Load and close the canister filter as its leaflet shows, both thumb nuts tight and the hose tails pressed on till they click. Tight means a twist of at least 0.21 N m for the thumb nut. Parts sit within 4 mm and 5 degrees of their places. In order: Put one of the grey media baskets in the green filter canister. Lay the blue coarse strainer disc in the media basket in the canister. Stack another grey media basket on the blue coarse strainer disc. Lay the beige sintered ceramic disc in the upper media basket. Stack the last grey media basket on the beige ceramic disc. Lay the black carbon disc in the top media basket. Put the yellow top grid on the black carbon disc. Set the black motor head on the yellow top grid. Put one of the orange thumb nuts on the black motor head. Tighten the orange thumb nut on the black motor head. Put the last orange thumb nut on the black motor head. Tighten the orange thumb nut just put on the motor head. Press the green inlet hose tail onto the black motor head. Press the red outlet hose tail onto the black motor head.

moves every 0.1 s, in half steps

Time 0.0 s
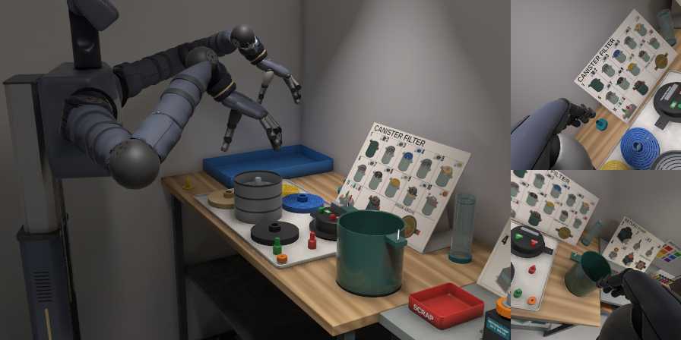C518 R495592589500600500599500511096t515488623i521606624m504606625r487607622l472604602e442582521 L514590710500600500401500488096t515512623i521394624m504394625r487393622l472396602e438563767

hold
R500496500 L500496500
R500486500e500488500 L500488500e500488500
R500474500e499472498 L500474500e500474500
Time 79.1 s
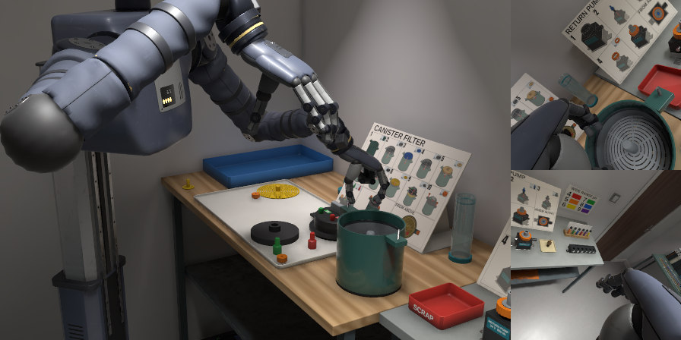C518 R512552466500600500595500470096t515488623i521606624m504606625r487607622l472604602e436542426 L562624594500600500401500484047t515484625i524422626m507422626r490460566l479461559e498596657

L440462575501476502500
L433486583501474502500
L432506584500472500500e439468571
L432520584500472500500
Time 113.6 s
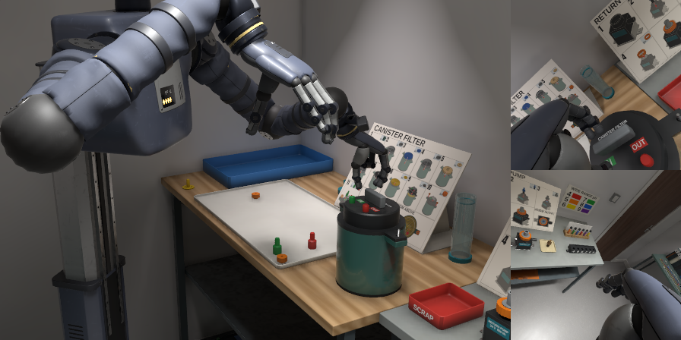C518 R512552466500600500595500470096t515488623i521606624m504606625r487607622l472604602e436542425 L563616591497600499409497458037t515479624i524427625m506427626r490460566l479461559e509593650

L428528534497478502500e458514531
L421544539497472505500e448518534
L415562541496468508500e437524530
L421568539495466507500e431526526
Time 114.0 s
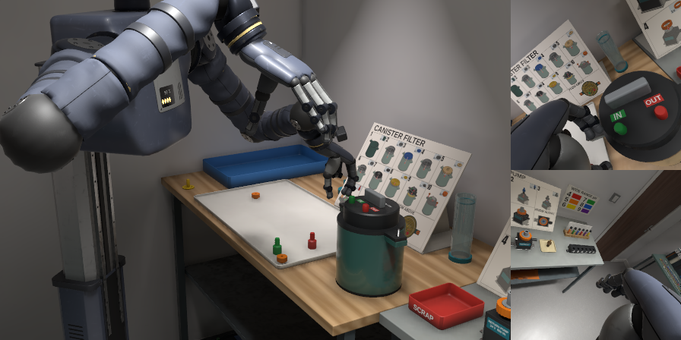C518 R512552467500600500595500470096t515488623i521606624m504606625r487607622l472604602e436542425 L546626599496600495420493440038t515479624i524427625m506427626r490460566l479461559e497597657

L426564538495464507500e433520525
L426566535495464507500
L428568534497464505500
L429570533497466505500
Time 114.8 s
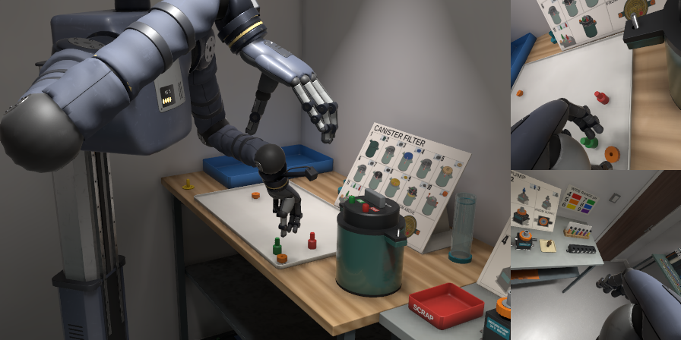C518 R512552467500600500595500470096t515488623i521606624m504606625r487607622l472604602e436542425 L517657612494599484458483411037t515479624i524427625m506427626r490460566l479461559e467602665

L476552511500486503500
L489534506500492503500
L497518502
hold
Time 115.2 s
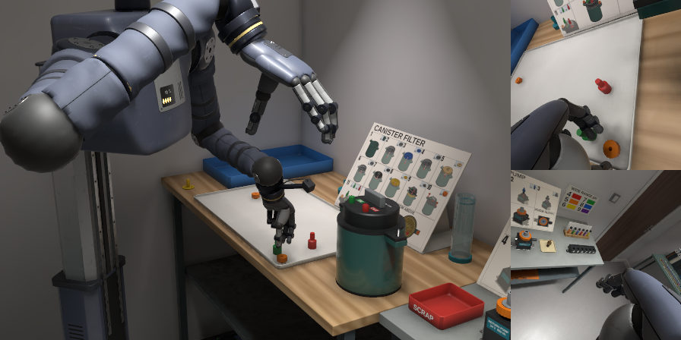C518 R512552466500600500595500470096t515488623i521606624m504606625r487607622l472604602e436542426 L514664613493598484463482409037t515479624i524427625m506427626r490460566l479461559e463603664

hold
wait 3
L502500499
hold
hold
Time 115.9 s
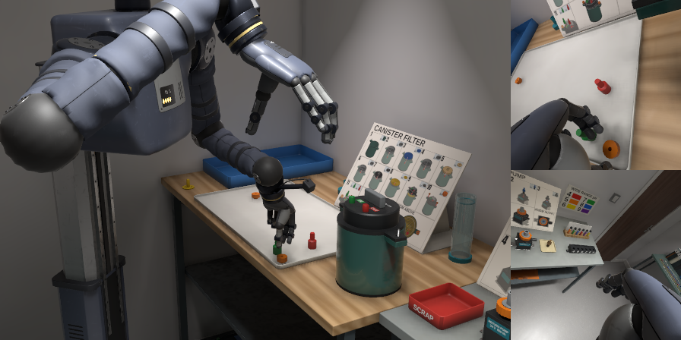C518 R512552467500600500595500470096t515488623i521606624m504606625r487607622l472604602e436542425 L515664613493598484463482409037t515479624i524427625m506427626r490460566l479461559e463603664

L500514500
L500530500
L500540500
L500542500502498499500t500496500i500503500m500505500
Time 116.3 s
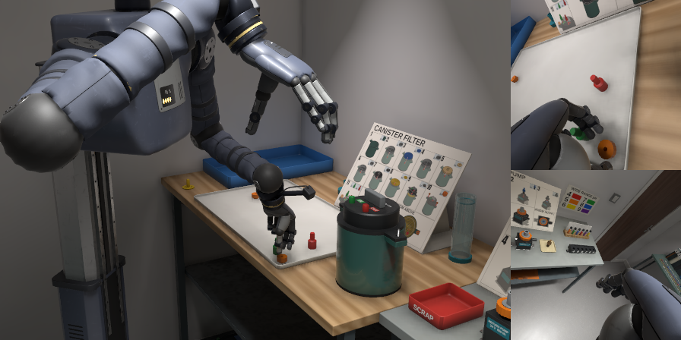C518 R512552467500600500595500470096t515488623i521606624m504606625r487607622l472604602e436542425 L515669613493598484463482409037t515479624i524427625m506427626r490460566l479461559e463604663

L500536500i500504500
L500524500499500498500t500496500i500504500m500506500
L498512501t500497500i500504500m500506500
Lt500497500i500504500m500506500
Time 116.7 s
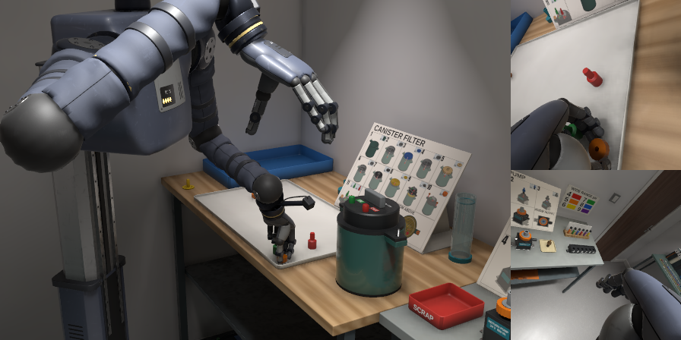C518 R512552467500600500595500470096t515488623i521606624m504606625r487607622l472604602e436542426 L515675613494599484463483409027t515475624i524432625m506434626r490460566l479461559e462605661

Lt500497500i500504500m500506499
Lt500501500i500504500m500500499
Li500504500
Li500504500m500499500
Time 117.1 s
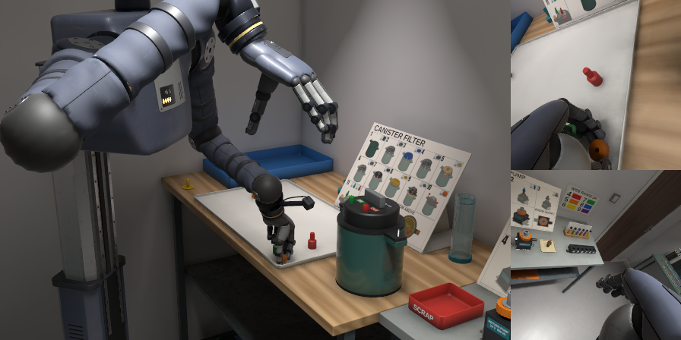C518 R512552467500600500595500470096t515488623i521606624m504606625r487607622l472604602e436542425 L515675613494598484463483409025t515476624i524437625m507435625r490460566l479461559e462605661

L500500500i500504500
Lt500499500i500500501
Lt501494499i500500499m500502499
Lt501489498i499502499m500504499r500500497l500499498
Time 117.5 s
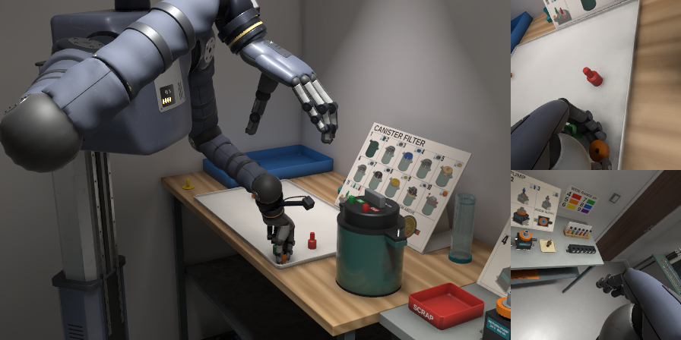C518 R512552467500600500595500470096t515488623i521606624m504606625r487607622l472604602e436542425 L515675613494598484463483409024t515476624i524439626m507435625r490460566l479461559e462605661

Lt501487497i499505498m499505498l501500497
Lt501490497r500500497l501499497
L500492500t500490498i499506498m500506498r500500497l501499498e508496504
L500476500r500500497l500500498
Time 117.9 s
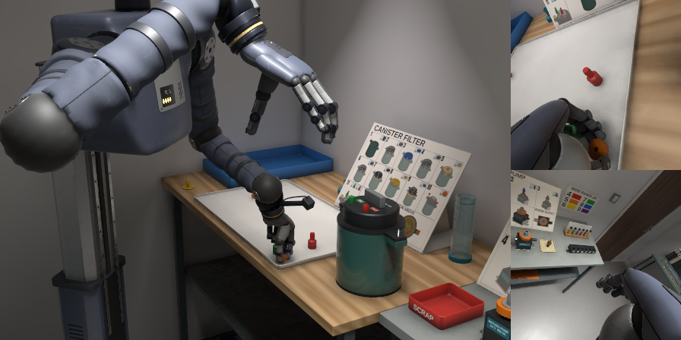C518 R512552467500600500595500470096t515488623i521606624m504606625r487607622l472604602e436542425 L515674613494598484464483409020t515473624i524439625m506436625r490460562l479460556e462605662

L502454499500504500500r500500497l500500498
L503432498500512500500r500500497l500500498
L508416494500518500500
L513404490501522502500r500499498l500499498e535480521
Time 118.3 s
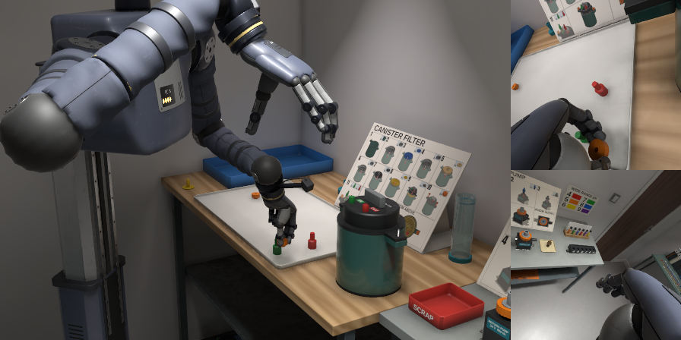C518 R512552467500600500595500470096t515488623i521606624m504606625r487607622l472604602e436542425 L515660612493598484457483412021t515473624i524439625m507436625r490460559l479460553e464602665

L520400484501526502500e546482517
L528402478500530500500e552486508
L533410474500530500500i499505499r499499499l500499499e557490498
L536418469500530500500e589470503
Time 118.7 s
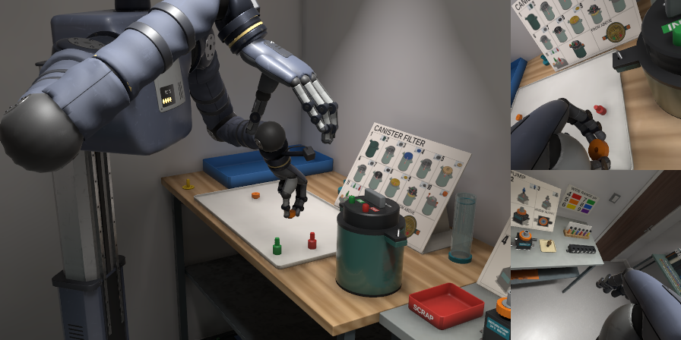C518 R512552467500600500595500470096t515488623i521606624m504606625r487607622l472604602e436542425 L521639608490599487439483423021t515473624i524439625m507436625r490459557l478459551e476598667

L541426465498530501500e620440510
L549428462500532500500r500499499e619432503
L557430455501534502500e603444485
L564436449500536503500e587454472
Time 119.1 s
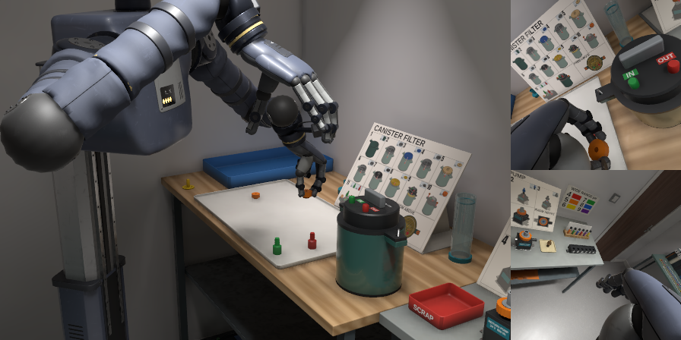C518 R512552467500600500595500470096t515488623i521606624m504606625r487607622l472604602e436542425 L531623600487599490422483440021t515473624i524439625m507436625r490458556l478458551e500586667

L568444444498536501500e578456469
L571452439499536498500e567466462
L576458438499536498500
L579468438498536501500
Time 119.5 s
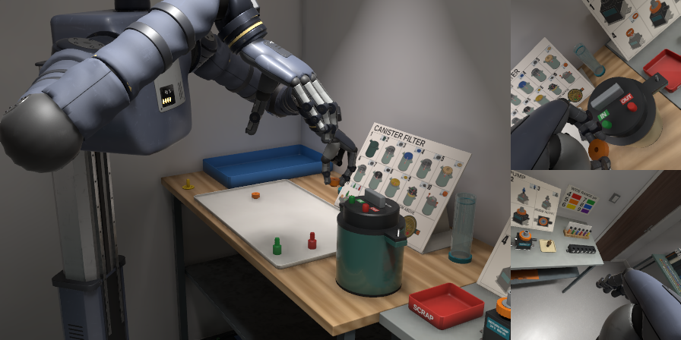C518 R512552467500600500595500470096t515488623i521606624m504606625r487607622l472604602e436542426 L547612587484599494409483463021t515473624i524439625m507436625r490458556l478458551e515579658

L579480435498534501500
L580492434499532498500
L580504434499530498500
L579518435499528498500
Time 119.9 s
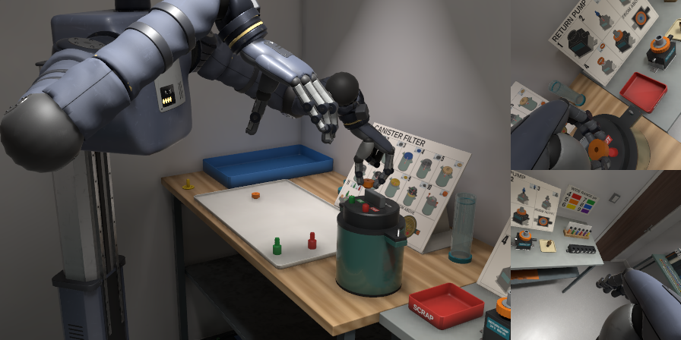C518 R512552467500600500595500470096t515488623i521606624m504606625r487607622l472604602e436542425 L564610573482598498403482487021t515473624i524439625m507436625r490458556l478458551e524577646

L573534440499526498500
L554548455499522498500
L536554472499516498500
L517546486499510498500
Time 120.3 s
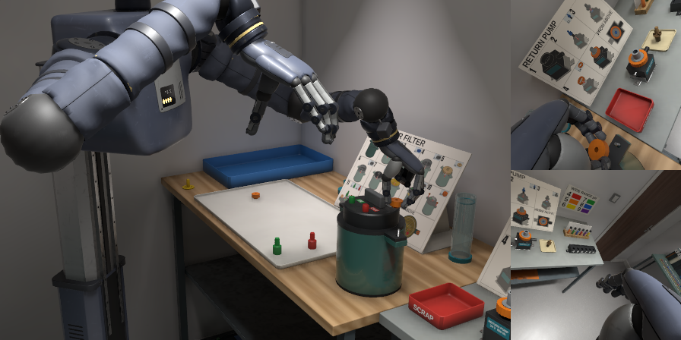C518 R512552466500600500595500470096t515488623i521606624m504606625r487607622l472604602e436542426 L577619563482598501402482504021t515473624i524439625m507436625r490458556l478458551e527579637

L505532496
L498516501499502498500
L498506501
hold
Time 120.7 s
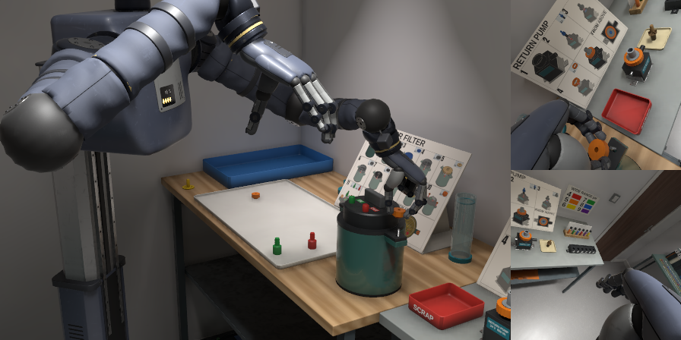C518 R512552467500600500595500470096t515488623i521606624m504606625r487607622l472604602e436542426 L578623563482598501402482507021t515473624i524439625m507436625r490458556l478458551e526580636

hold
hold
hold
L498500501
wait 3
L500504500
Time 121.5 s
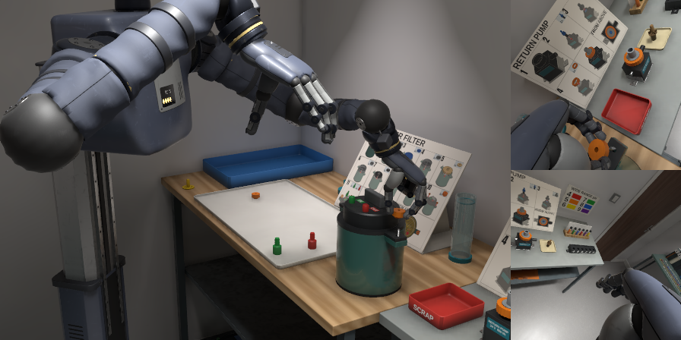C518 R512552467500600500595500470096t515488623i521606624m504606625r487607622l472604602e436542426 L578623563482598501402482506021t515473624i524439625m507436625r490458556l478458551e526580636

L500508500500500497500
L500510497
L502510499
L502510499499500498500
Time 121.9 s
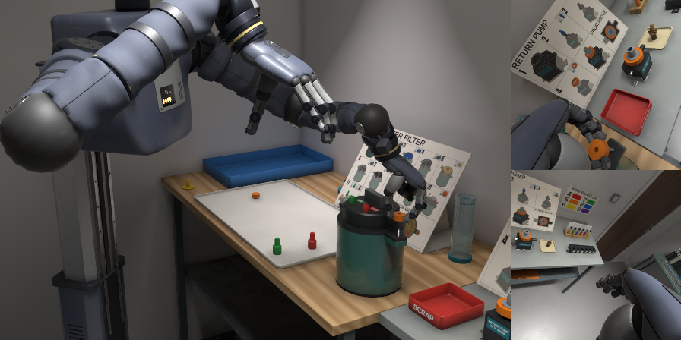C518 R512552467500600500595500470096t515488623i521606624m504606625r487607622l472604602e436542426 L578625562484599501402484506021t515473624i524439625m507436625r490458556l478458551e525581636

L502510499
L500510500499500498500
L500512500
L500512500
